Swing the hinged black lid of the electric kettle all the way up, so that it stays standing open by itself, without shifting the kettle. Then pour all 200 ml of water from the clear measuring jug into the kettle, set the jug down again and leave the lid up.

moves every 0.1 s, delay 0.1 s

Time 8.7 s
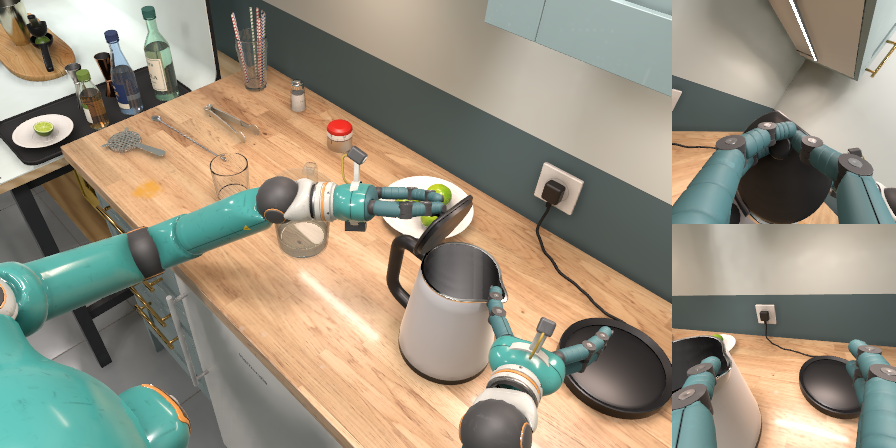C544 R573664371551524582585501447126t500424645i512574647m488574647e532692263 L536642406598487483479448417002t500513644i512504641m488484647e416688425

L494500506491500492500
L497500504494500495500
L499499502
Rt500502501
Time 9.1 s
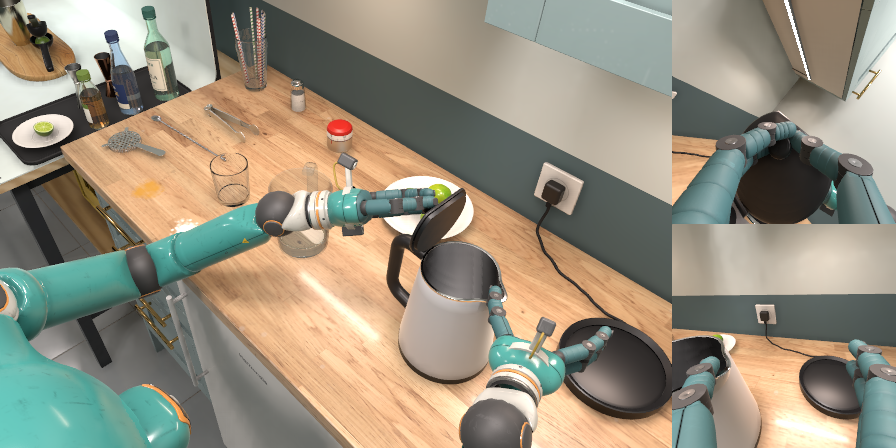C544 R573664371551524582585502447126t500424645i512574647m488574647e532693263 L534642408596476485473442423002t500513644i512504642m488484647e414696421

hold
Rt500503501 Lt500494498i500498500m500512496
Lt500501500i500489503m500489500
Lt500499500m500491500
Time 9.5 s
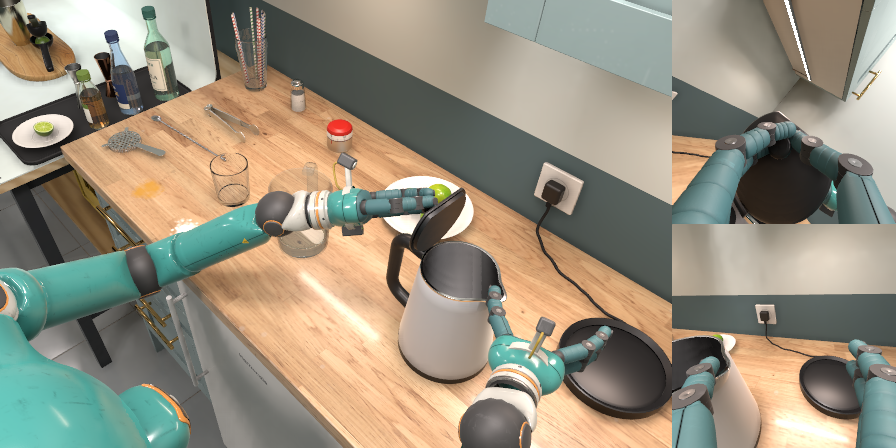C544 R573664371551524582585501447126t500423645i512574647m488574647e532693263 L534642408596476486474441423003t500513644i512503642m488483647e414696421

Rt500504501 Li500489503m500491499
Lt500499500i500489502m500491499
Lt500501500i500489502m500489500
L501502500i500489502m500493501
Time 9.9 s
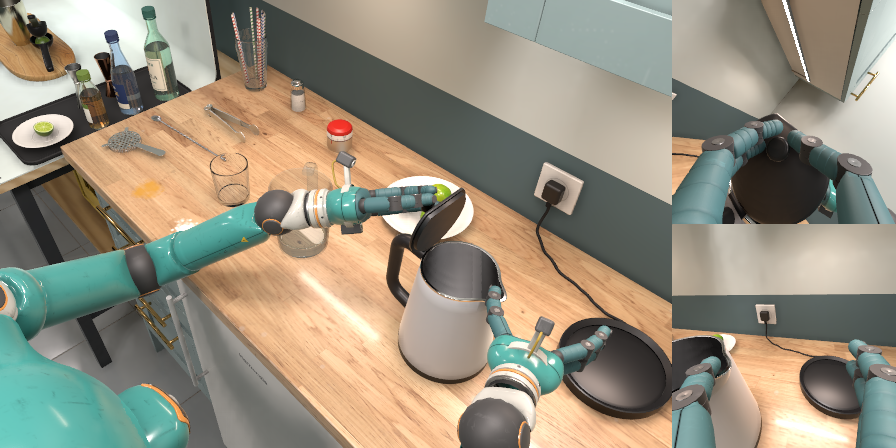C544 R572664371552524582585501447126t500425645i512574647m488574647e532693263 L534641409596475485473442423015t500512644i512489645m488471647e414695421

Rt500503502 Li500488501
Lt500499500i500489501
Li500489500m500501500
Li500489500
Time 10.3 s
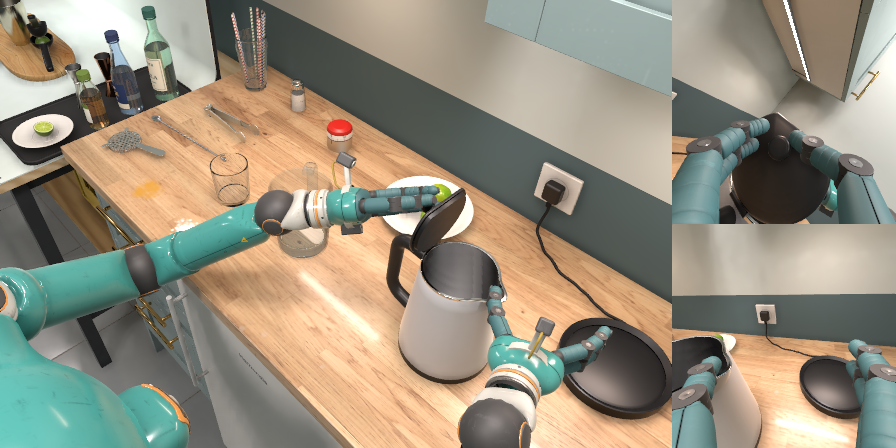C544 R573664371551524582585502447126t500425646i512574647m488574647e532693263 L534642409596475485473441423026t500513644i512476647m488466647e413695421

hold
Li500495500
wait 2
Rt500502500
L502501500
Rt500501500
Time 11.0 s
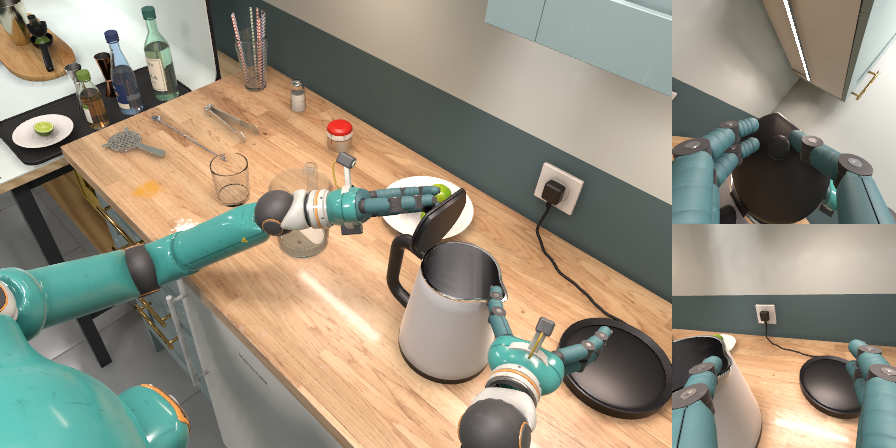C544 R573664371551524582585502447126t500426646i512574647m488574647e532693263 L534642409596476485473441423030t500513645i512466647m488467647e413695421

hold
hold
R501502500 L499499501t500518501i500505500m500505499
R501501500 L497498501t500529500i500497500m500496499
R501500500 L494497502t500535500i500487500m500487500
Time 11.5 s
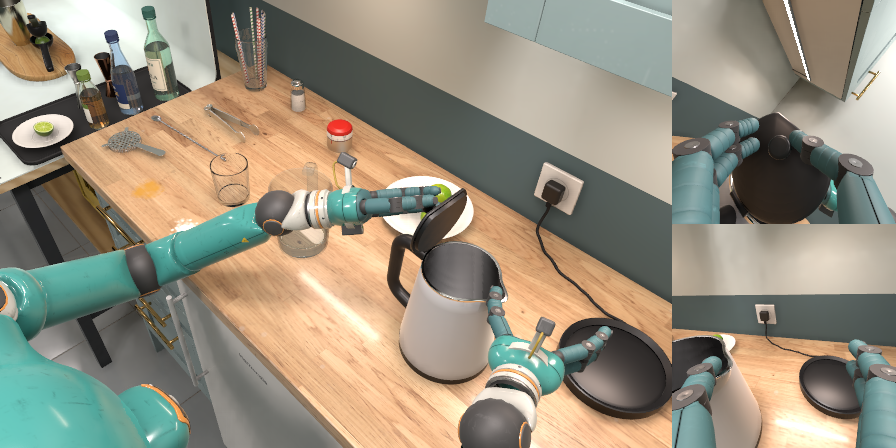C544 R573664371552524582585501447126t500425645i512574647m488574647e532693263 L534642409596476485473441423032t500517645i512467647m488468647e413695421

R500498498t500501501 L492498504t500529500i500478500m500478500
R498491492 L490499505t500526500i500474500m500474500
R494484486e504489487 L488500506t500524500i500475500m500475500
R483481487500498499500t500499500 L486502506t500519500i500483500m500482500
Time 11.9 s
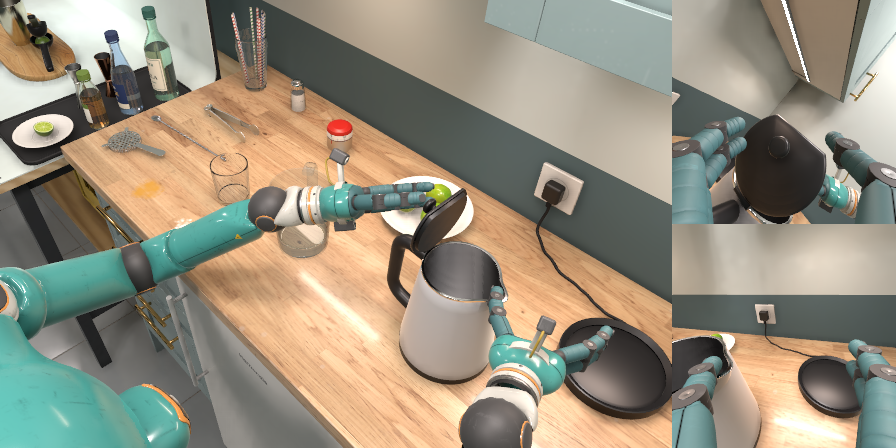C544 R573662370552524582585500447126t500426646i512574647m488574647e533691262 L531641410596476485473441423091t500556646i512448647m488448647e411695423

R471480492500496500500t500499499 L483503506t500510500i500489500m500489500
R463479500500494500500 L478503508501500501500t500504500i500493499m500493499
R458478507500493500500 L473501508502500502500t500502499i500495499
R456479511500493500500 L469495505504500506500
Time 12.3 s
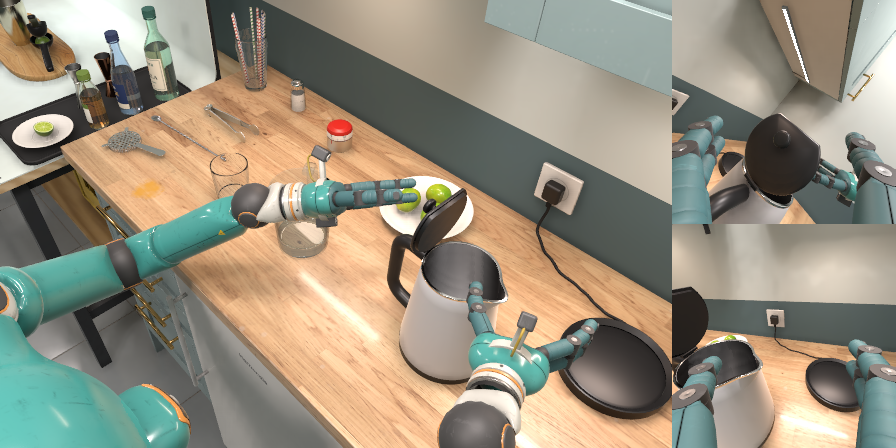C544 R561652367547524585587500451126t500426646i512574647m488574647e534687260 L523642413596476485474442423126t500574646i512429647m488429647e402696426

R456479511501492500500e509487519 L467489503507499509500t500501500
R456479511501491500500e508486520 L465486503509498510500m500499500
R456481511500491500500e507486523 L465486502509499511500
R455481512500490500500e505486526 L465484502508499510500
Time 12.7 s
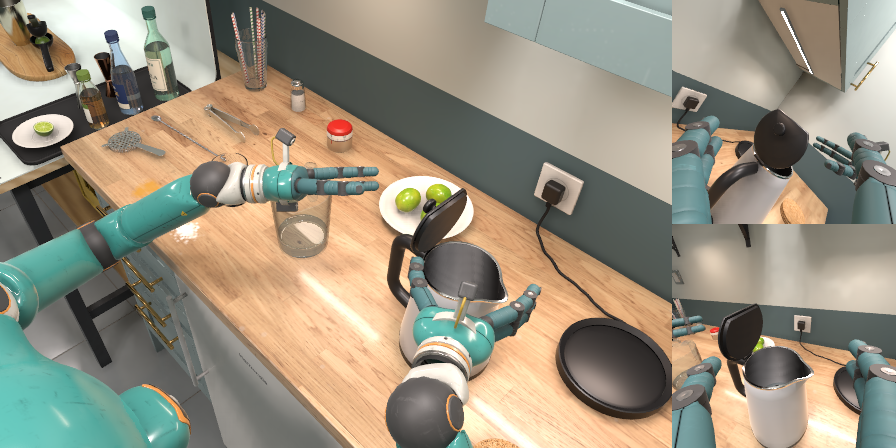C544 R541643371537523590592500462126t500425645i512574647m488574647e538682268 L509638416598489486482447417126t500576645i512426646m488426647e390689432

R455485513500490500500e504488527 L466486503508499511500
R455487514501489500500e503490528 L466485503509499511500
R455491516501488500500e500493528 L465485502509499510500
R456497519501486500500e497499528 L466486502508498510500
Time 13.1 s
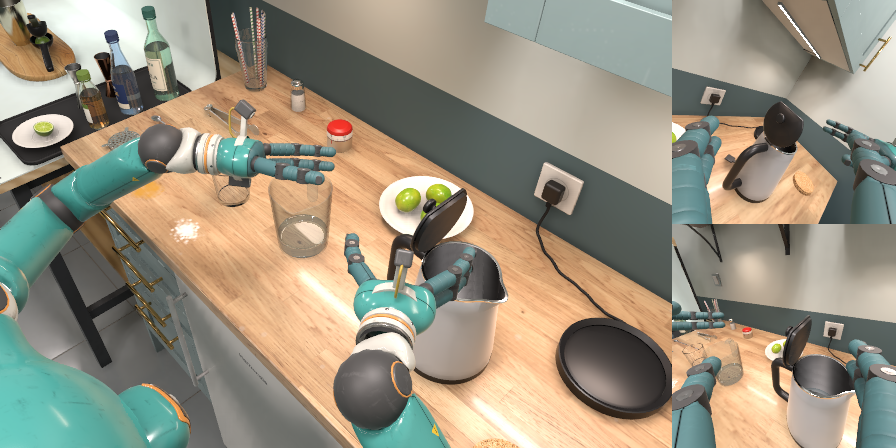C544 R521636377523522595597500476126t500425645i512574647m488574647e540676281 L493632417599506488492456411126t500575646i512426646m488426647e376673439

R457502522501485500500e494504526 L466485503508498510500
R462513525501485501500e491513522 L467486503508499511500
R467519528501485500500e489519517 L466484503509499511500
R475528530501486500500e487524511 L466486503508498511500
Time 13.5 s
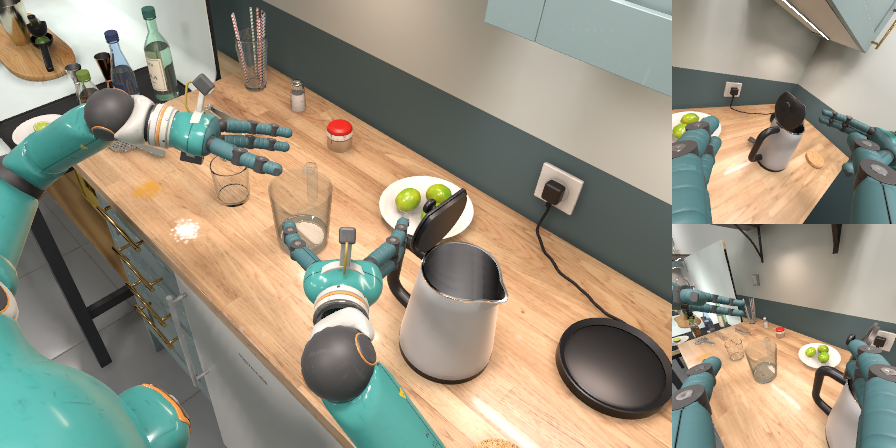C544 R502637387502520598600501498126t500425645i512574647m488574647e538677292 L477625418597523492501466406126t500575646i512426646m488426647e363658440

R480532531502487500500e487525506 L466485503508498510500
R486536531501488500500 L467485503508499510500
R490538532501489500500 L466485503509499511500
R493539531501490500500 L466485503509499510500
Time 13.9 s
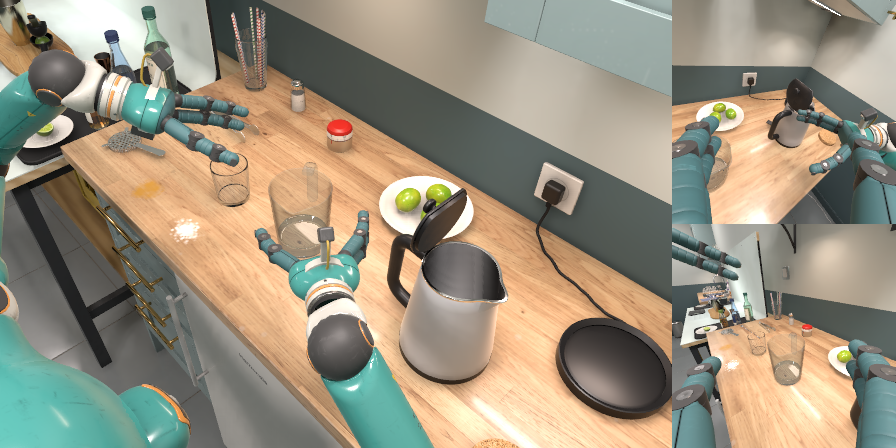C544 R492651401483519597598500518126t500425645i512574647m488574647e532688296 L462619420592538499508479403126t500575646i512426646m488426647e353646437

R495540530500491500500 L467486503508498510500
R498540531500492500500 L470487503507498510500
R499540531501493500500 L473488503507499509500
R500540529501494500500 L478490503505499507500
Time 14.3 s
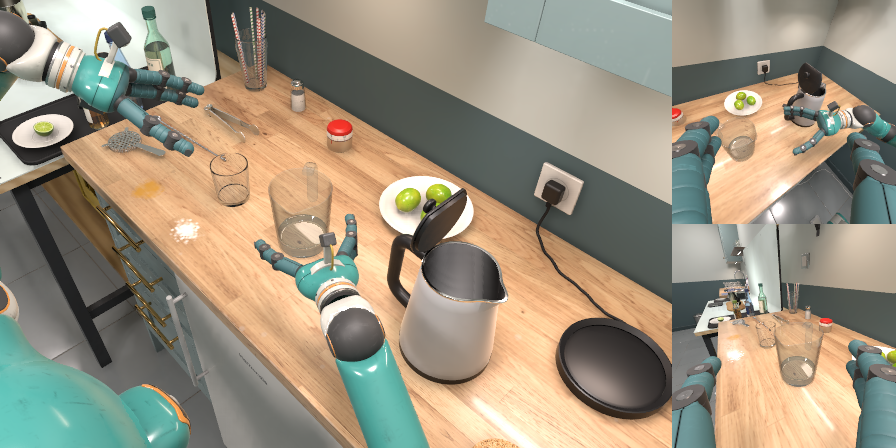C544 R489668415469518593595500531126t500425645i512574647m488574647e528693298 L447613421586551507512493401126t500575646i512426646m488426647e347637433

R501536527500495500500 L483493502504499505500
R502529523500496500500e498495511 L491496501
R501522517500497500500 L497499500501500501500
R501513509500498500500 L500500500
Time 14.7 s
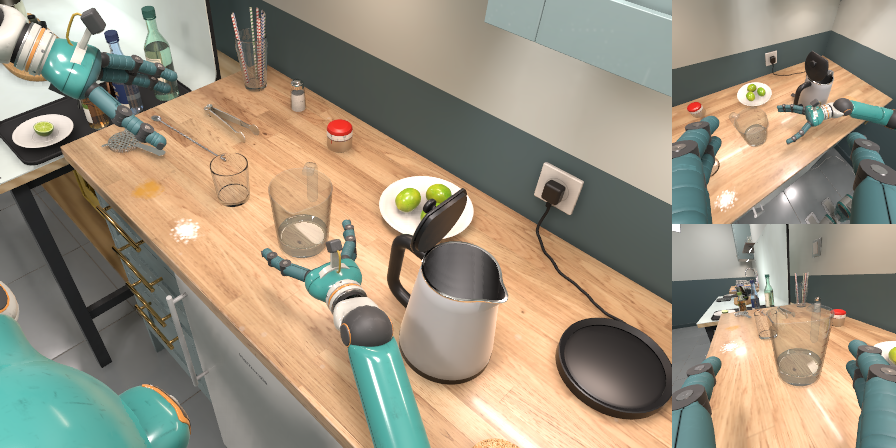C544 R489685427461518590592500540126t500425645i512574647m488574647e525693304 L439610422581557511514500401126t500575646i512426646m488426647e344632431

hold
hold
hold
R498505511
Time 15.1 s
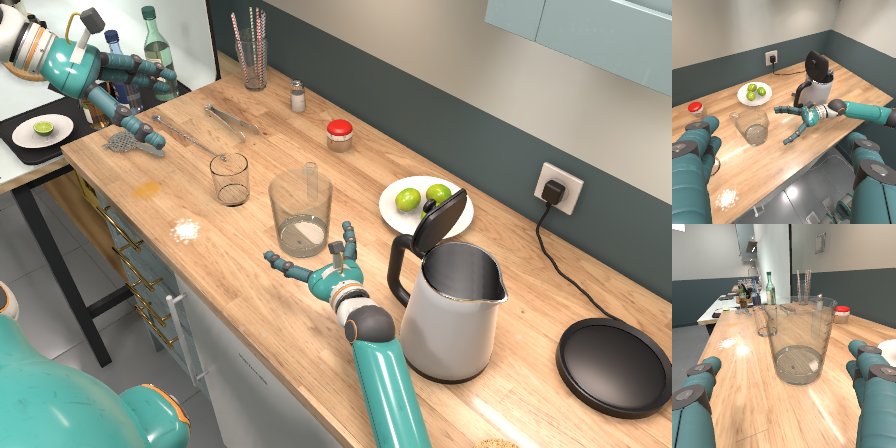C544 R489687429460517590591500541126t500425645i512574647m488574647e525693304 L439610422581557511514500401126t500575646i512426646m488426647e344632431

R497510522
R495512531
R495511536
R494509537
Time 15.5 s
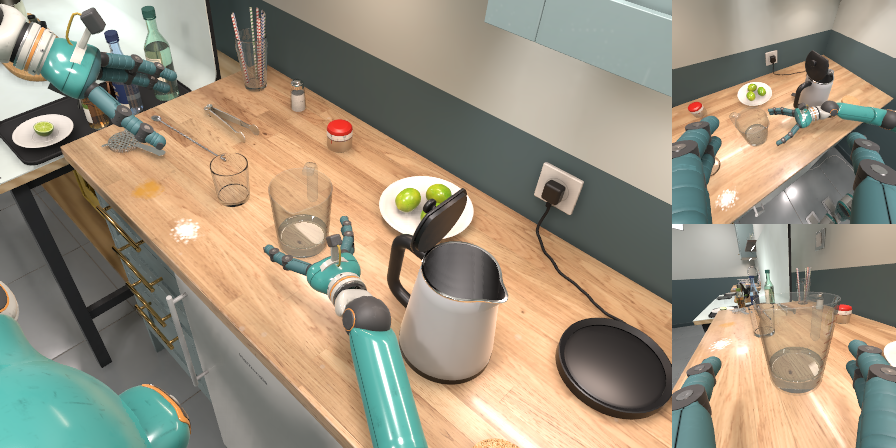C544 R488690437460517590591500541126t500425645i512574647m488574647e521693312 L439610422581557511514500401126t500575646i512426646m488426647e344632431

R494507533
R496505526
R498504519
R499502510
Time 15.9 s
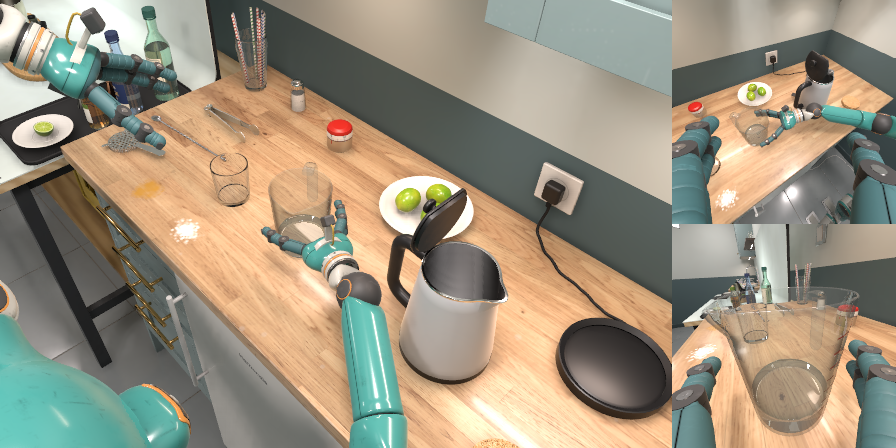C544 R486694451459517590591500541126t500425645i512574647m488574647e512691324 L439610422581557511514500401126t500575646i512426646m488426647e344632431

hold
hold
hold
hold
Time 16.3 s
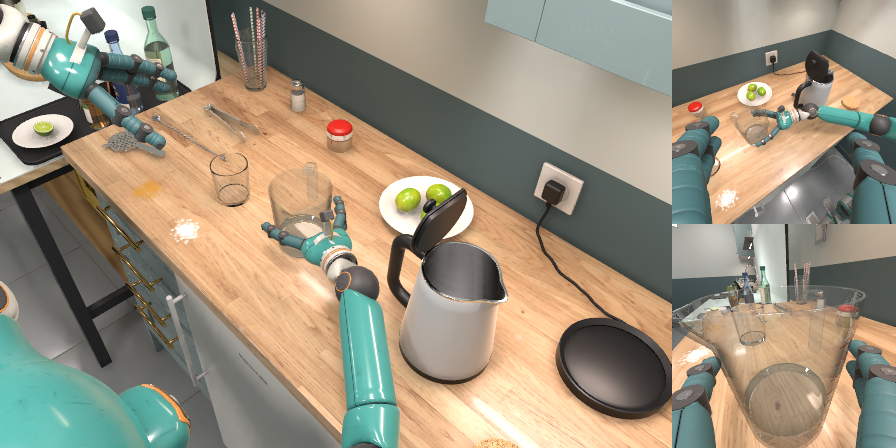C544 R485694454460518590591500541126t500425645i512574647m488574647e510691327 L439610422581557511514500401126t500575646i512426646m488426647e344632431

Rt500505500i500496500m500496500
Rt500513500i500488500m500488500
Rt500512500
Rt500510500i500490500m500490500
Rt500503501i500501500m500501500
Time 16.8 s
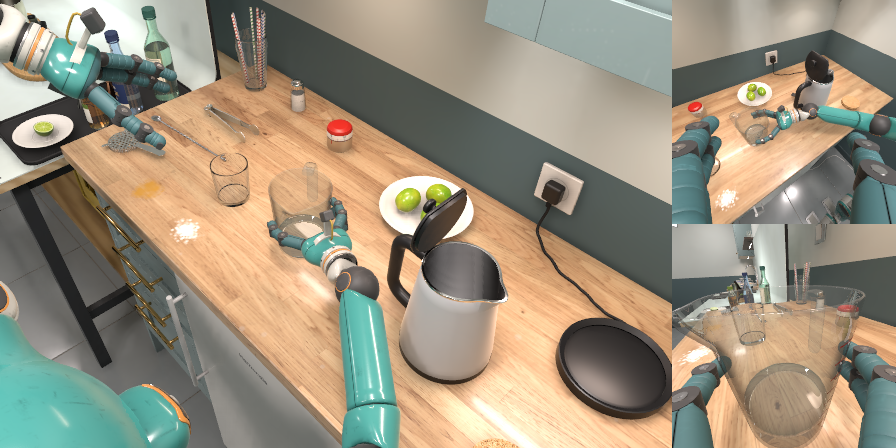C544 R485694454460518590591500541108t500437646i512562647m488562647e510691327 L439610422581557511514500401126t500575646i512426646m488426647e344632431

R500500500t500505503i500495502m500495502
Rt500516503i500486502m500487502
Rt500524502i500479502m500480502
Ri500481502m500483502
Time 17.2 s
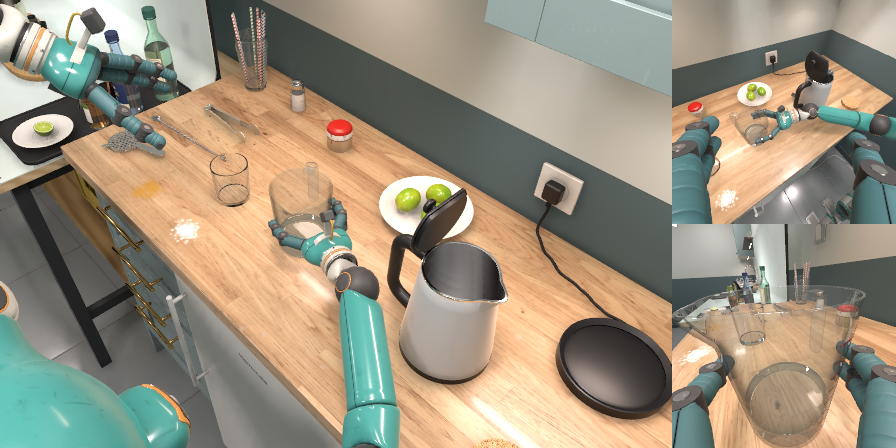C544 R485694454460518590591500541104t500439647i512561648m488560648e510691327 L439610422581557511514500401126t500575646i512426646m488426647e344632431

R499495500t500526500i500478501m500480501
R500488500
R500480500
R500477500
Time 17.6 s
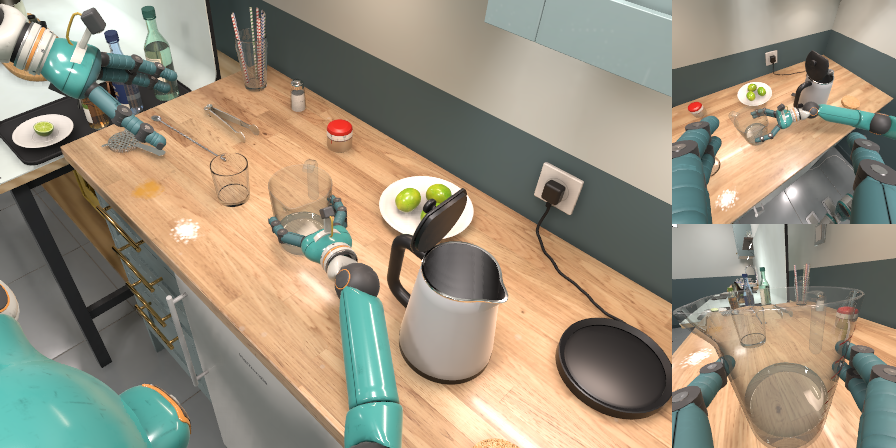C544 R485691454460518590591500541103t500440647i512561647m488559648e511690327 L439610422581557511514500401126t500575646i512426646m488426647e344632431

R499476500e509486502
R500479500e508487501
R500487500e504492500
R499495500501500500500
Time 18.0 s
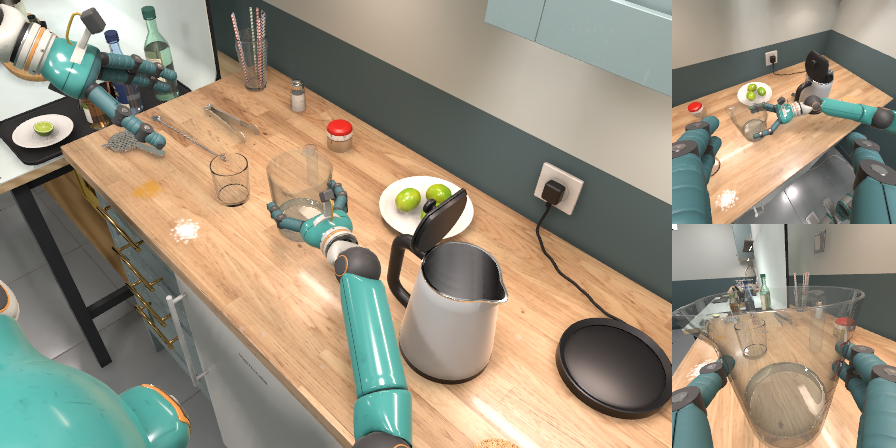C544 R485682454460518590591500541103t500439647i512560647m488559648e514684328 L439610422581557511514500401126t500575646i512426646m488426647e344632431

hold
hold
R500488490501502499500
R498477479501505498500
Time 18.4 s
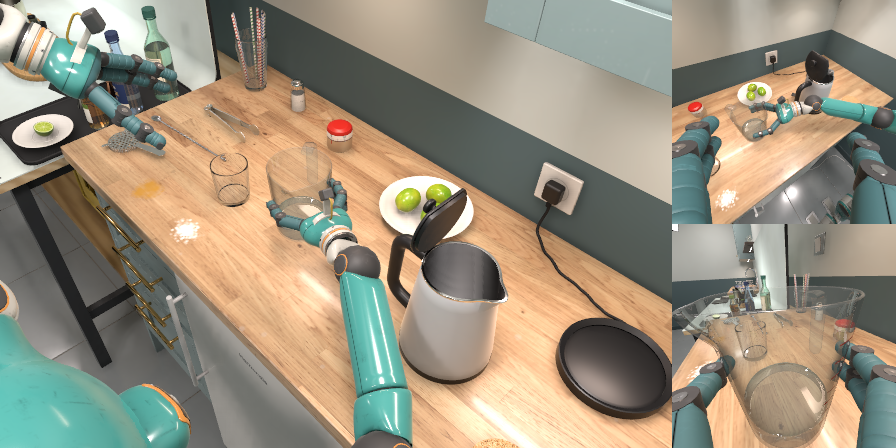C544 R485682454460517590592500540103t500439647i512560647m488559648e514684328 L439610422581557511514500401126t500575646i512426646m488426647e344632431

R497469471500507497500
R497465466500508497500
R500461465501509497500
R502460464502510496500
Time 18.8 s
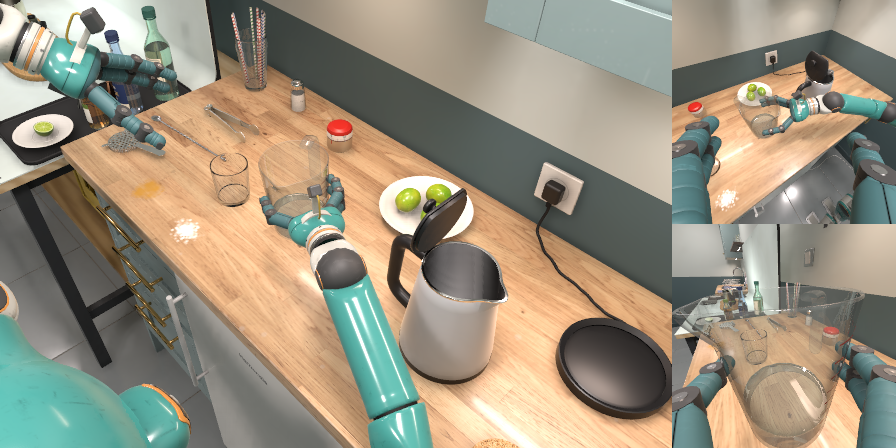C544 R484667441472518594595495530103t500439647i512560647m488559648e522682320 L439610422581557511514500401126t500575646i512426646m488426647e344632431

R503460464502510496500
R505461464501510496500
R506462464501511496500
R508461464501511495500
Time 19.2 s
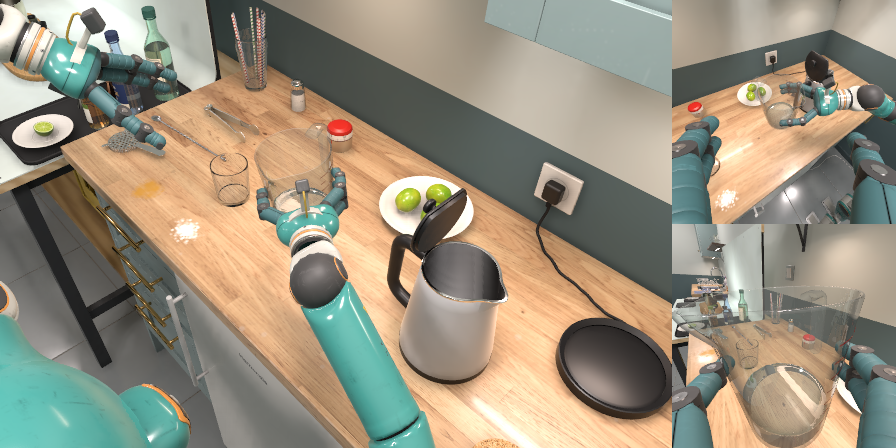C544 R487650425488518598598488514103t500439647i512560647m488559648e525683315 L439610422581557511514500401126t500575646i512426646m488426647e344632431

R511462465501512495500t500525501i500480501m500482501
R512463465501512495500
R515465465501513495500e512472497
R518466466501513494500e513469496
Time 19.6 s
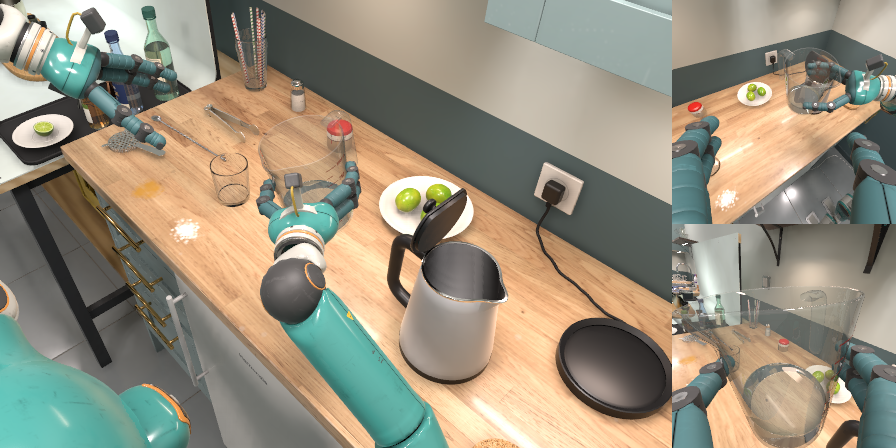C544 R492634409507516598598481496103t500439647i512560647m488559648e529675314 L439610422581557511514500401126t500575646i512426646m488426647e344632431

R521467466501514494500e512470494
R524469466501515494500e511471493
R528471467502515493500t500524501i500481501m500483501e511473489
R532476468502516493500e511477485
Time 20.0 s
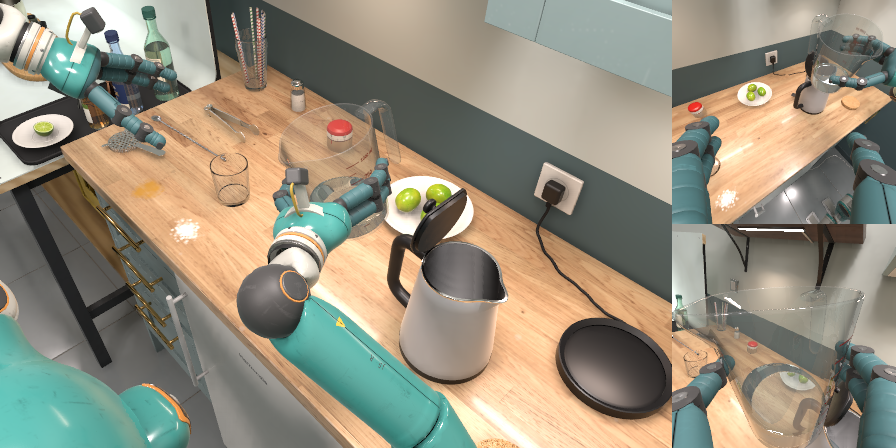C544 R502620394529512595593473475103t500439647i512560647m488559648e534662312 L439610422581557511514500401126t500575646i512426646m488426647e344632431

R535480471502517493500e510481483
R537485473501517493500t500523501e509486480
R539492476501517493500e509493477
R541497479502517493500i500482501m500484501e509498475
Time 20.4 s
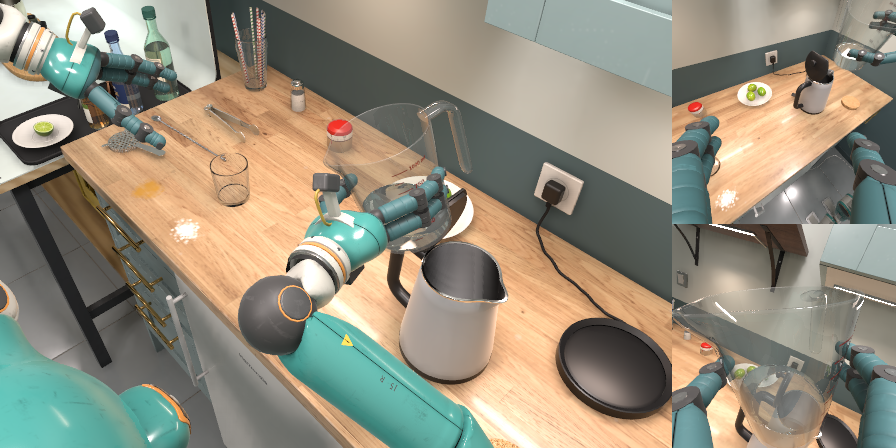C544 R519612381553506584580464452103t500439647i512560647m488559648e539654304 L439610422581557511514500401126t500575646i512426646m488426647e344632431

R543505483502517493500e508505474
R545510486502517493500e506510474
R545516489502516493500t500522501e504513474
R544522491502516493500e502517476
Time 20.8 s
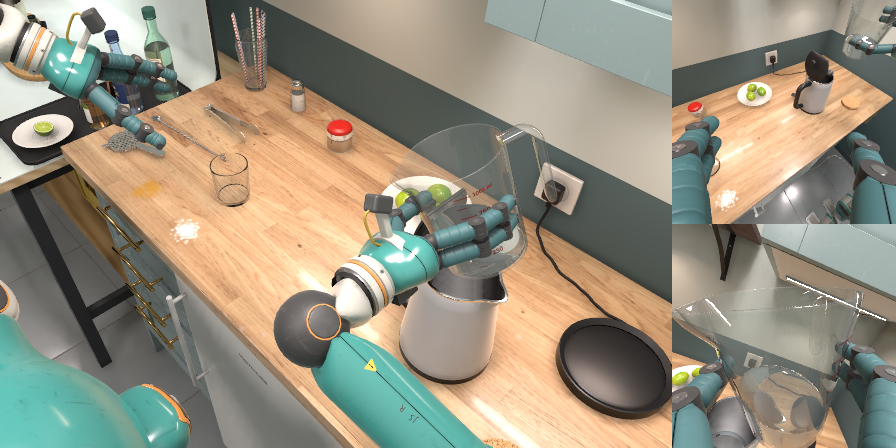C544 R539615373573497568561458432103t500439646i512560647m488559647e542656292 L439610422581557511514500401126t500575646i512426646m488426647e344632431

R543527494501515494500t500521501i500483501m500485501e500519481
R542530497501514494500t500521501m500486501e499519485
R540534500502513494500t500520501i500484501e498521489
R537535501502513494500i500485501m500487501e496521494
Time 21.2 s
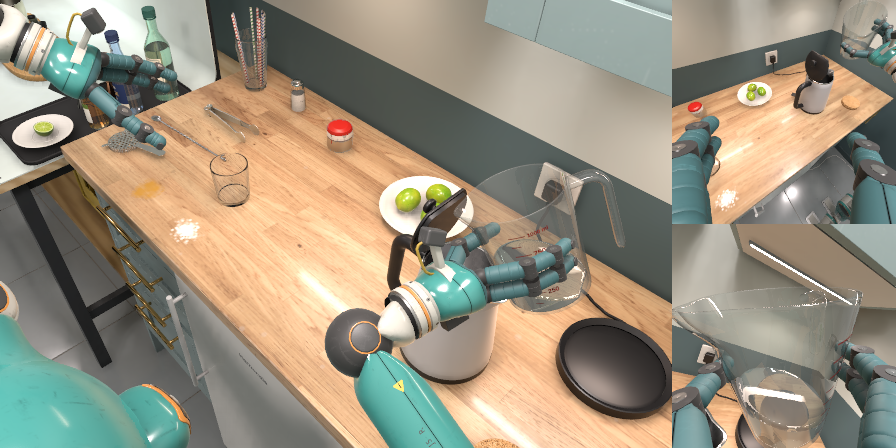C544 R558628370586489550540455420103t500438646i512560647m488558647e543664283 L440610422581557511514500401126t500575646i512426646m488426647e344632431

R535537502501512495500e495520498
R533538504501511495500t500519502i500486502m500488501e494520501
R527536506499510493500e494518504
R519526507497508491500t500518502e495512506
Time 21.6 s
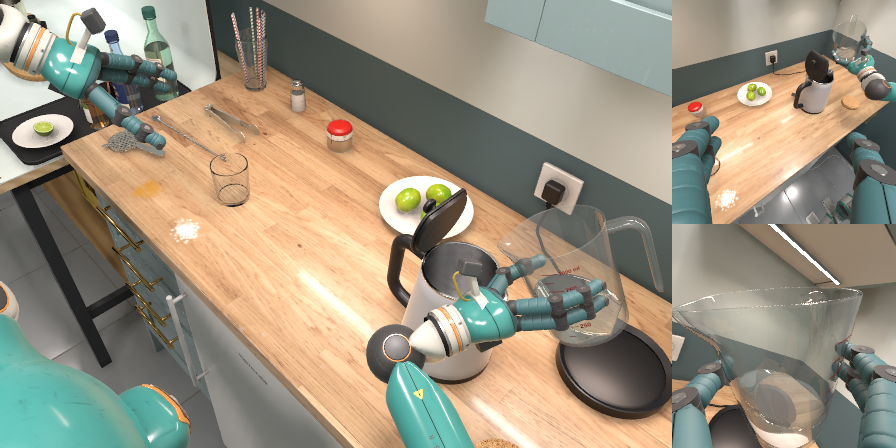C544 R574644371592481534522454414104t500438646i512560647m488558647e541673282 L439610422581557511514500401126t500575646i512426646m488426647e344632431

R507512507494505489500i500486501m500488501e498504504
R496496506492502488500t500519501e502496501
R492491505492500489500
R494493504493500491500
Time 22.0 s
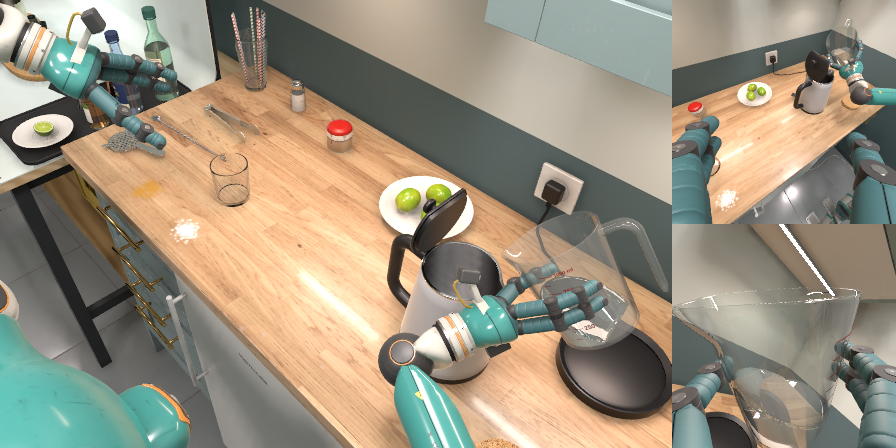C544 R576648374590468531508443418104t500438646i512560647m488558647e540675284 L440610422581557511514500401126t500575646i512426646m488426647e344632431

R497495502
Rt500518502i500487501m500489501
hold
R500499500500499499500
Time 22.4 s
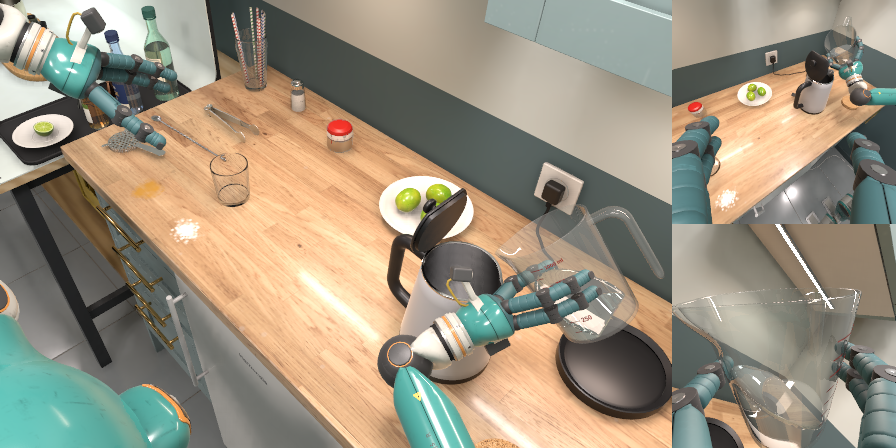C544 R574646375588465532504439421104t500438646i512560647m488558647e540674284 L439610422581557511514500401126t500575646i512426646m488426647e344632431

hold
Rt500517502i500488501m500490501
R499499500
R498498500497498497500i500489501
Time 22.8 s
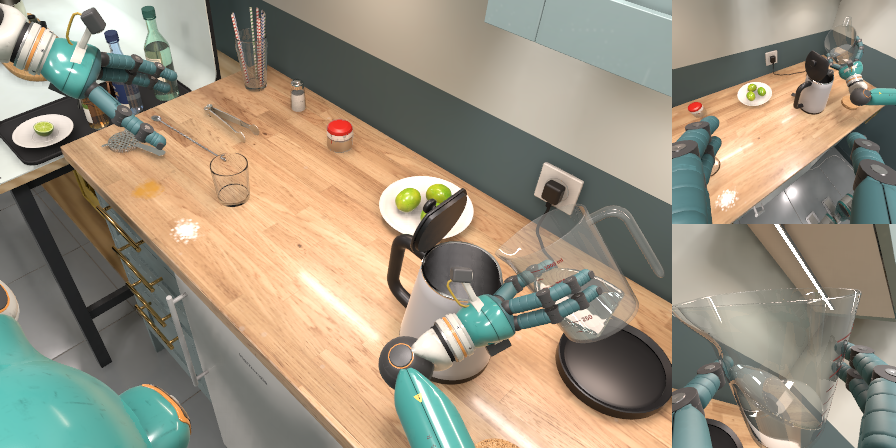C544 R574646375587464533505439421104t500438646i512560647m488558647e540674283 L439610422581557511514500401126t500575646i512426646m488426647e344632431

R496496500494496494500
R495496501494497493500
R495496503494499493500
R496496504494500492500
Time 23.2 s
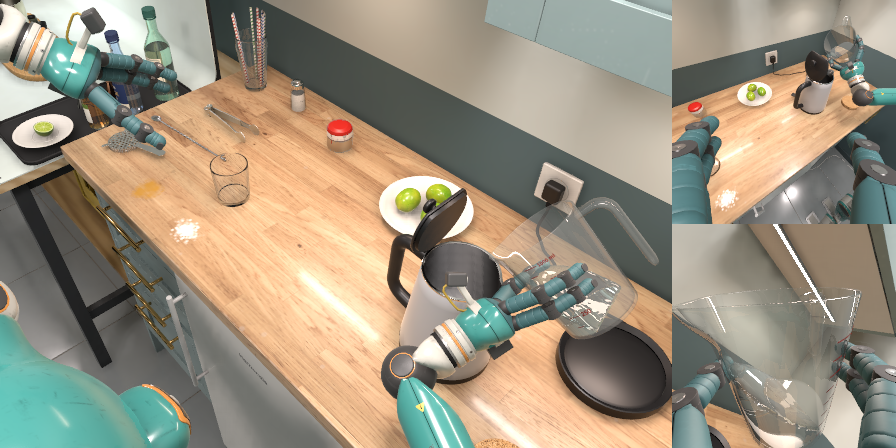C544 R572645375583460539503433426104t500438646i512560647m488558647e541673280 L439610422581557511514500401126t500575646i512426646m488426647e344632431

R497495503495500492500e502492498
R497496502495500493500
R497496501496500494500
R498498501496500494500
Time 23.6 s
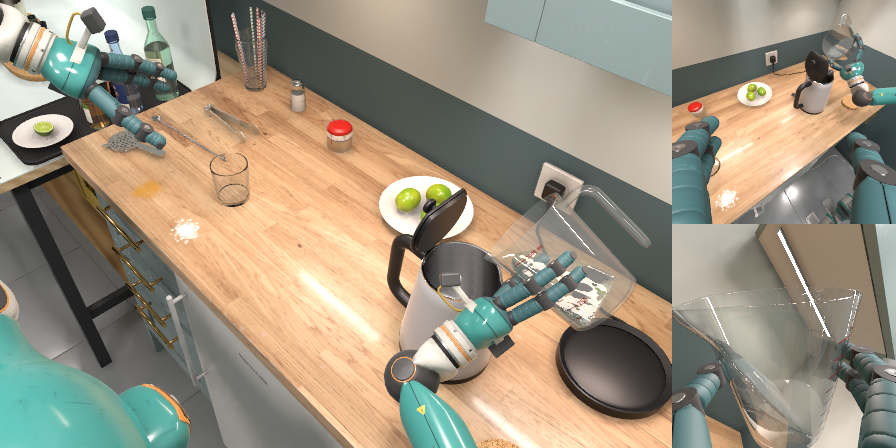C544 R571643377578454543494427432104t500438646i512560647m488558647e542670279 L439610422581557511514500401126t500575646i512426646m488426647e344632431

R498497502495500494500
R498497502495500494500
R497497501496500494500
R498498501496500494500
